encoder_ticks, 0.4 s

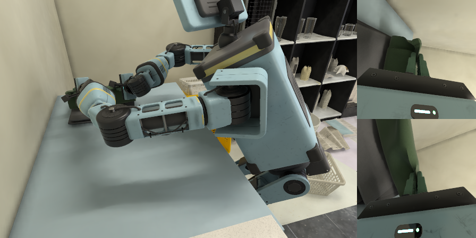R joints 121 -3 -99 83 25 -112 27, 626 -8 133, 81 -49 -33, 21 -29 93, 7. L joints 113 31 -85 78 -143 25 -52, 781 100 135, 83 -45 -32, 20 -30 93, 6. Torso joints 327. Base. Camera 28 871 573, 28 -81 -52, -95 -32 0
3430,2017,922,2997,2337,771,2352,7,3336,2398,1078,2931,424,2329,1460,6,327,0,0,2048

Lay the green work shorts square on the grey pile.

3399,1987,920,2980,2350,774,2391,4,3322,2437,1060,2970,426,2339,1447,4,328,0,0,2048
